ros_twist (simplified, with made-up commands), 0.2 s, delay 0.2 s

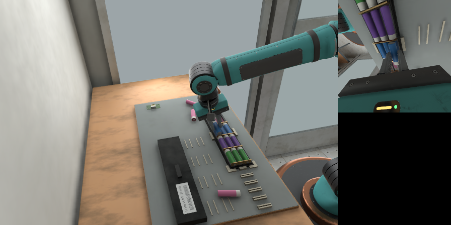R 496 -320 54, -28 2 -96, 90 -35 -27, 18. Camera 993 235 648, -39 -71 -58, -86 51 -6

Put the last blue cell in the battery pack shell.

twist: {linear: {x: -0.001, y: -0.005, z: -0.022}, angular: {x: 0.19, y: -0.07, z: 0.00}}
gripper: {position: 0.015}
